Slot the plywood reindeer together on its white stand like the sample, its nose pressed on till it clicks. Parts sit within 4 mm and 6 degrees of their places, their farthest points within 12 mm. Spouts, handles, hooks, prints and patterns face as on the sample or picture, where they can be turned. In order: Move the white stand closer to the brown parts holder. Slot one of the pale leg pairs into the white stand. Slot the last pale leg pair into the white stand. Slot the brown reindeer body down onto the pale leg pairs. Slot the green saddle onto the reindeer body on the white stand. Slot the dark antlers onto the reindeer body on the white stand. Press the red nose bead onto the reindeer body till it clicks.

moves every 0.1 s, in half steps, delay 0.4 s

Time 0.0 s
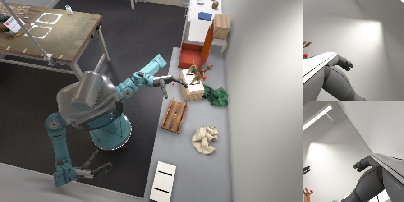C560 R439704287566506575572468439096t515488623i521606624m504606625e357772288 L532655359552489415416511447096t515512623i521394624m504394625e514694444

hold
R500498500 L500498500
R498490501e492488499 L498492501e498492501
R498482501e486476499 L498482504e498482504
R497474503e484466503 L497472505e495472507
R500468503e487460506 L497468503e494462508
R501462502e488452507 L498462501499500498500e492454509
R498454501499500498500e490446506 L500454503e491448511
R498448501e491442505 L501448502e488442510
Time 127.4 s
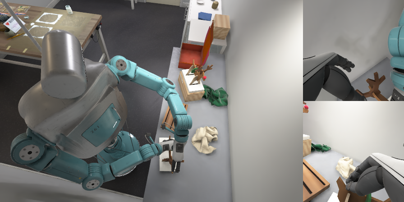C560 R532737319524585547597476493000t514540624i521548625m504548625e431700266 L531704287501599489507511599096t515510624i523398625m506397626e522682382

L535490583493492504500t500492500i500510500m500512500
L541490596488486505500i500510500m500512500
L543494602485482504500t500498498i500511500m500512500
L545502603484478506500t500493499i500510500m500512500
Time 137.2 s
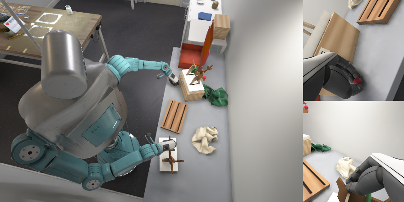C560 R532737319524585547597476493000t514539625i521547625m504547625e431701266 L552769457512597521414500551012t515467624i524439626m507441625e465690441

L479434413508504504500
L477442407509504505500m500504498
L479448403509504505500
L482454400508504504500
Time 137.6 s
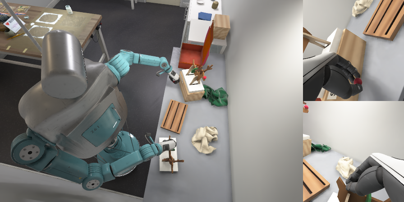C560 R532737319524585547597476493000t514539625i521547625m504547625e431700266 L549752447511596525415497552012t515467624i524439626m506441625e456682447

L488456398508502504500
L495458397508502504500
L504462395507502505500
L511466394507502505500
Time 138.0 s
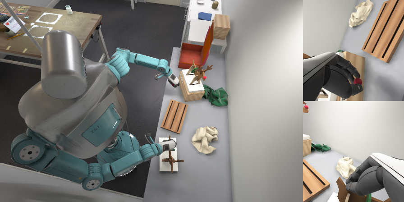C560 R532737319524585547597476493000t514539625i521547625m504547625e431700266 L545740428509594531416490554012t515467624i524439626m506441625e453683447

L519470395505502503500e595522467
L527472394505502503500e602522457
L533476397504500502500
L539478400504500502500
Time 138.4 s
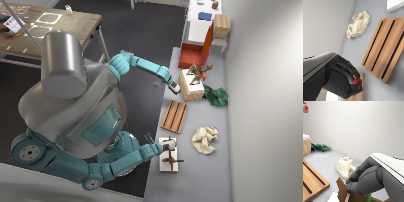C560 R532737319524585547597476493000t514539625i521547625m504547625e431701266 L544731405507593537417485554012t515467624i524439626m506441625e466687443

L539478400503500500500
L535476398502498499500
L527472394
L518468394500498500500
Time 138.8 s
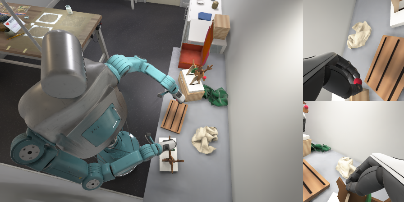C560 R532737319524585547597476493000t514539625i521547625m504547625e431700266 L550725383506591541418481554012t515467624i524439626m506441625e489691432

L509462396499496498500
L499458396496496498500
L491456398496494498500
L483456405496494498500
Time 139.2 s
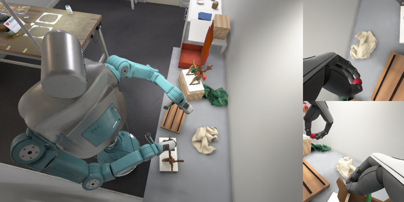C560 R532737319524585547597476493000t514539625i521547625m504547625e431700266 L557720362505590543417480552012t515467624i524439626m506441625e504695411

L479458413496496498500e533472428
L476462424496496498500e561432467
L474462431496494498500e574406483
L468460428493492498500e568396469
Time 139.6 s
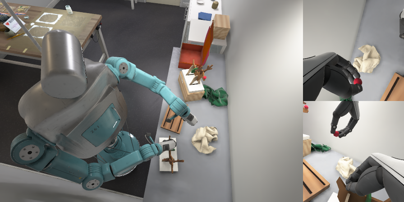C560 R532737319524585547597476493000t514539625i521547625m504547625e431700266 L556710339504591542415482549012t515467624i524439626m506441625e512695389

L465456417493490498500e552400446
L461458410490490498500e532412426
L459462407490490498500e515426418
L459472404490490498500e501436413
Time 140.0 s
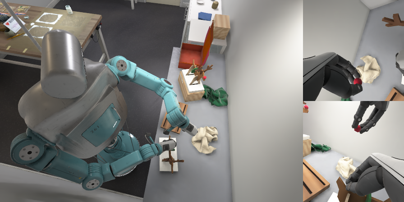C560 R532737319524585547597476493000t514539625i521547625m504547625e431700266 L550702323505592540412485546012t515467624i524439626m506441625e525677381

L459484401490488498500e489442412
L459504401489488496500e481452414
L464528407489490496500e473464421
L470556421489490496500e468492433
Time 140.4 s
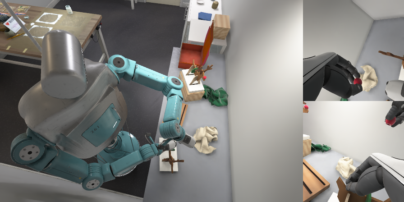C560 R532737319524585547597476493000t514539625i521547625m504547625e431700266 L542693303505594535409490540012t515467624i524439626m506441625e529660364

L477576435489490496500e465522449
L484590456492494496500
L489592475494496499500
L495578488
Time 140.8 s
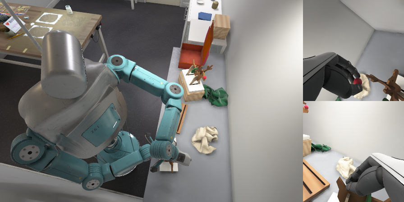C560 R532737319524585547597476493000t514539625i521547625m504547625e431700266 L534696282505596529405495532012t515467624i524439626m506441625e524653347

L497556497
L500528500
hold
hold
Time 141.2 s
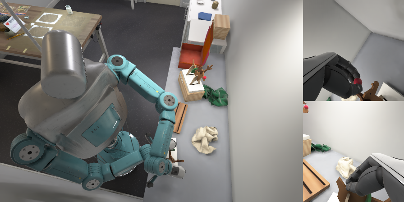C560 R532737319524585547597476493000t514539625i521547625m504547625e431700266 L531715274505597524404498527012t515467624i524439626m506441625e518662341

hold
R499506498 L498504504
R497508500 L498508507
hold
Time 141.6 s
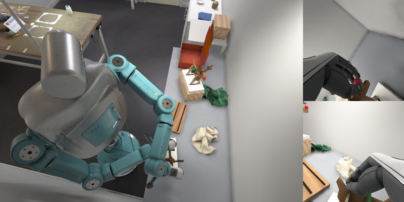C560 R532737319524585547597476493000t514539625i521547625m504547625e431700266 L531720274505597524404498528012t515467624i524439626m506441625e517664341

hold
R500508500
hold
hold
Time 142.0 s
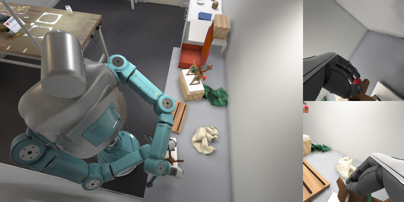C560 R532737319525585547597476493000t514539624i521547625m504547625e431700266 L530721275505597524404498528012t515467624i524439626m506441625e517665342

L502502499
hold
L500504500
L501506502
hold
L503504500
hold
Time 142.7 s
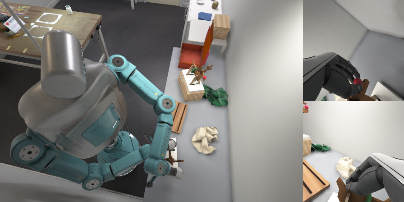C560 R532737319525585547597476493000t514539624i521547625m504547625e431700266 L530721274505597524404498528012t515467624i524439626m506441625e517665342

hold
Lt503489497m500503499
L500502497
hold
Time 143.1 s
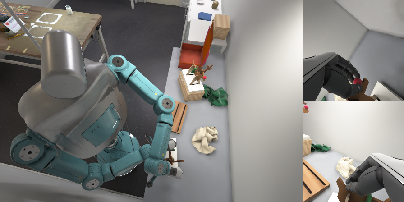C560 R532737319525585547597476493000t514539624i521547625m504547625e431700266 L530722274505597524404498528012t515467624i524439626m506441625e517665342

L503502497t501490497i499506498m500502499
L506500501t501492498i499505499
L503500503
L501502504
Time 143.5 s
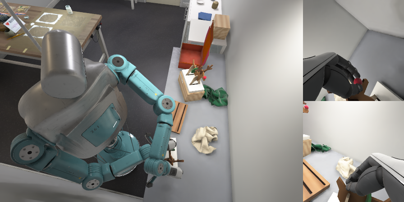C560 R532737319524585547597476493000t514539624i521547625m504547625e431700266 L530722274505597524404498528012t516467624i524439626m506441625e517665342

L497502503
L494502502
L493502498
L498504494
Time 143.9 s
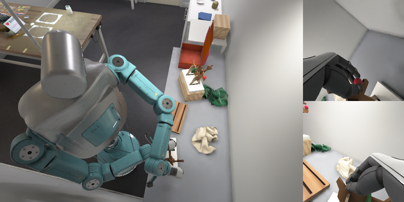C560 R532737319525585547597476493000t514539624i521547625m504547625e431700266 L531722275505597524404498528012t515467624i524439626m506441625e517665342

L503504495
L507502496
L507500499
L504500502
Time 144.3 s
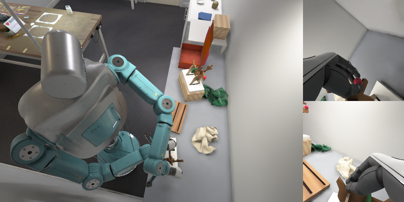C560 R532737319524585547597476493000t514539624i521547625m504547625e431700266 L530722274505597524404498528012t515467624i524439626m506441625e517666342

hold
L498502501
L498504501
hold
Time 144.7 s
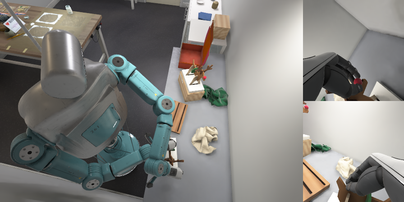C560 R532737319525585547597476493000t514539624i521547625m504547625e431700266 L531723274505597524404498528012t515467625i524439626m506441625e517666342

hold
hold
Lt500496499i499503499m500501500
Lt499500500i500501500m500501500
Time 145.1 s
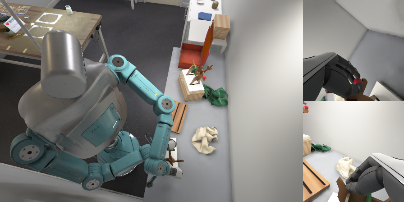C560 R532737319525585547597476493000t514539624i521547625m504547625e431700266 L530723274505597524404498528012t515467625i524439626m506441625e517666342

Lt500501500i500499500m500499500
Lt500502500i500498500m500498500
Lt500502500i500497500m500497500
Lt500503500i500497500m500497500
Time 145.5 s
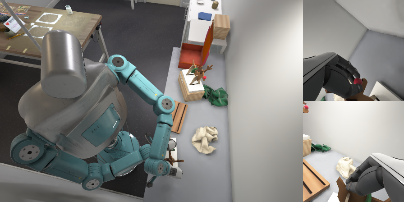C560 R532737319525585547597476493000t514539624i521547625m504547625e431700266 L530723274505597524404498528013t515468625i524438626m506440625e517666342

Lt500505500i500495500m500495500
Li500496499
Li500498499m500497500
Lm500498500
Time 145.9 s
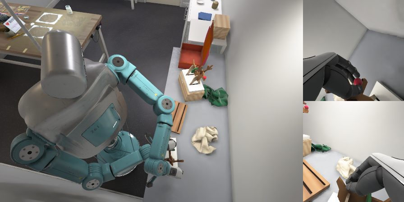C560 R532737319525585547597476493000t514539624i521547625m504547625e431700266 L530723274505597524404498528019t515470625i524435626m506437625e517666342

hold
hold
L500498500
L500490500
L502486499t500493500i500505500m500505500
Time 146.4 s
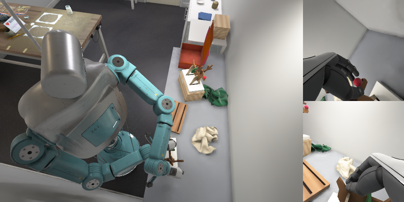C560 R532737319525585547597476493000t514539624i521547625m504547625e431700266 L530723274505597524404498528027t515474625i524432625m506433625e517666342

L502486496
L502488496i500505500m500505500
L503490497t500494500i500505500m500505500
L502496499t500495500i500505500m500505500
Li500505500m500505500
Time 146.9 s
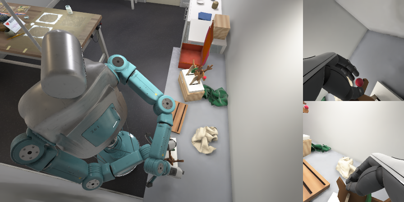C560 R532737319525585547597476493000t514539624i521547625m504547625e431700266 L530721274505597524404498528021t515471625i524435625m506435625e517665342

L500504500t500497499i499501500m500501500
L501506502t501493498i499503499m500503499
L501506502t500499500i500502500m500501500
R497512500 L500508500
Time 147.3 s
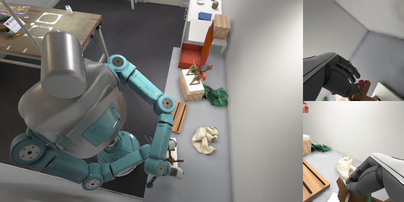C560 R532737319525585547597476493000t514539624i521547625m504547625e431700266 L531719274505597524404498528008t515464625i524441625m506441625e517664341

R497514500 L500510500t500503501
R497516500 L500512500
R499518498 L500516500t500503501
R499522498 L498520501m500501500
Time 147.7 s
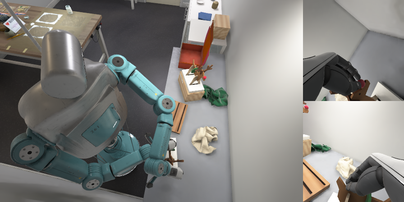C560 R532737319525585547597476493000t514539624i521547625m504547625e431700266 L531720274505597524404498528002t515460624i524444625m506444625e517665341

L500522503t501503501
L500526503t502503500
R499522498 L500526503t503502500
Lm500503499
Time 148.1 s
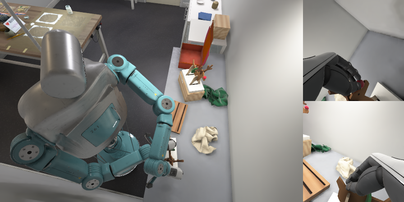C560 R532737319525584548597475493000t514540624i521548625m504548625e431700266 L530721274505597524404498528003t514461624i524444625m506443626e516665341

Lt504501501i499500500
Lt503499500i499502500
Lt503494499i499503499m500504498
R499520498 L501520504
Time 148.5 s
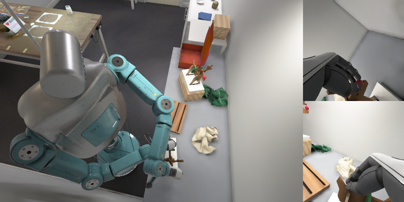C560 R532737319525584548597475493000t514540624i521548625m504548625e431700266 L530722273506597524404499528005t513464624i524444625m506443626e516666341

R499518498 L503514503
R499514498 L505506503
R500510497 L505498503
R502504499 L504486502t501498499i500502499m500502499
R500500500 L503470500t499500500i499500500m500499501
R500486503 L502452499t498503500i500497500m500496501
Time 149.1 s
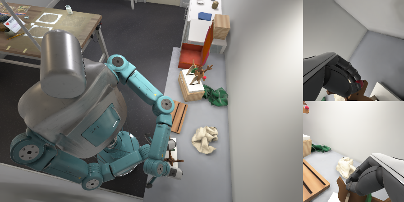C560 R532737319525584548597475493000t514540624i521548625m504548625e431700266 L530722274505597524404498528004t513462624i524444625m506442626e516666341

R501464510 L500434497t500510501i500490501m500492501e510462494
R502442527500496500500t501504499i500501500m500502500e521478488 L499426493t501515501i501486501m500488500
R503430550500492500500t501500500i500503501m500503500e542458478 L501428492t502513501i500487501m500488500
R502436553500490500500t501495500i500509501m500509501e546452480 L498440491i500492499
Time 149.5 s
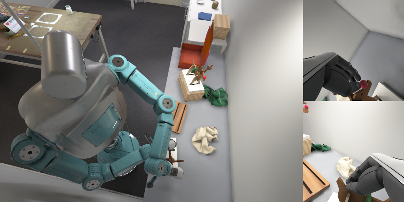C560 R532736319524585547597476493000t514539624i521548625m504548625e431700266 L531716274505597524404498528003t513462623i523444625m506442626e518663342

R500454544500492500500t501489500i500514500m500512501e538458486 L499456496
R500472528501494502500t501485500i500517500m500515500e525472492 L500474497t500502500i500499500
R500488513t500485500i500516500m500513500e512488498 L500490497
R501498502t500492500i500512500m500511500e502496499
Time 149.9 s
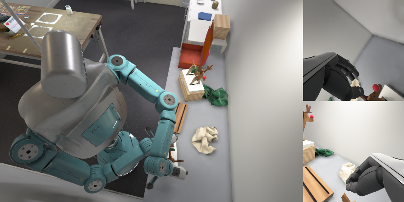C560 R532723327522585548597476498000t514538624i521550626m504551625e438693263 L531701272505597524404498528031t515476625i523430626m506429626e519655340

Re499500498
hold
hold
hold
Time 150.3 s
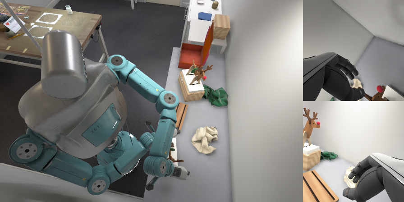C560 R532719331520585549597477500031t515522625i521569626m504568625e442690262 L531697272505597524404498528034t515478625i523429626m506428626e519653339

hold
hold
hold
hold
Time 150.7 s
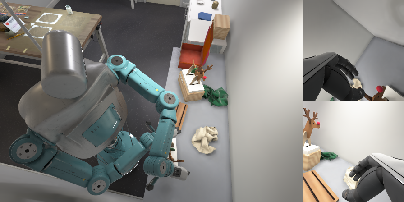C560 R532719331520585549597477500034t515522625i521571626m504571625e442690262 L531697272505597524404498528034t515478625i523429626m506428626e519653339

hold
hold
hold
hold
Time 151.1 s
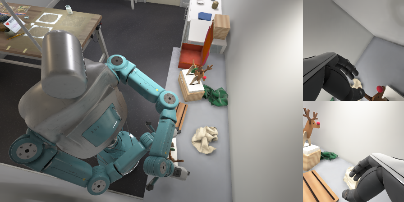C560 R532719331520585549597477500034t515522625i521571626m504571625e441690262 L531697272505597524404498528034t515478625i523429626m506428626e519653339

hold
hold
hold
hold
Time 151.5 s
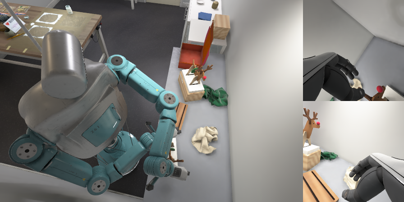C560 R532719331520585549597477500034t515522625i521571626m504571625e441690262 L531697272505597524404498528034t515478625i523429626m506428626e519653339

done
